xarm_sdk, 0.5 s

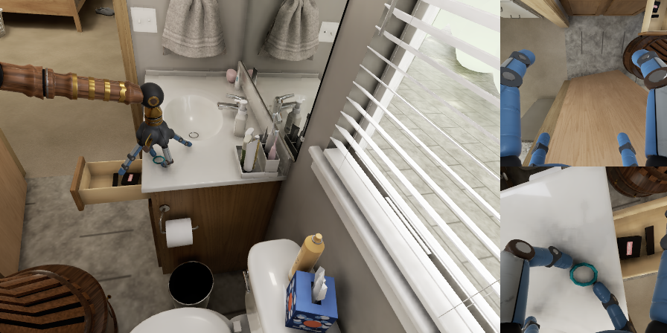R 641 -140 139, 0 -1 -100, 27 96 0, 53, tips 0 -37 166, 146 0 157, 0 36 167, -143 0 160. L 704 576 739, 0 0 -100, 0 -100 0, 195, tips 0 110 179, 110 0 179, 0 -110 179, -110 0 179. Camera 63 -784 909, 68 30 -67, 51 -85 13
right.set_servo_cartesian([641.1, -139.9, 139.1, -179.7, 0.1, 164.6])
right.set_gripper_position(231)
right.move_thumb(0.0, -36.5, 166.5)
right.move_index(146.1, 0.0, 157.3)
right.move_middle(0.0, 36.3, 166.8)
right.move_ring(-143.4, 0.1, 159.9)
left.set_servo_cartesian([703.5, 575.8, 738.8, 179.8, 0.1, 0.0])
left.set_gripper_position(850)
left.move_thumb(0.0, 109.7, 178.9)
left.move_index(109.7, 0.0, 178.8)
left.move_middle(0.0, -109.8, 178.8)
left.move_ring(-109.8, 0.0, 178.8)

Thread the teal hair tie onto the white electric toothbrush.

right.set_servo_cartesian([641.2, -139.0, 133.1, -179.8, 0.1, 164.7])
right.set_gripper_position(191)
right.move_thumb(0.0, -31.6, 162.4)
right.move_index(146.0, 0.0, 157.4)
right.move_middle(0.0, 31.2, 162.5)
right.move_ring(-146.4, 0.1, 157.9)
left.set_servo_cartesian([703.7, 575.9, 738.5, 179.9, 0.1, 0.0])
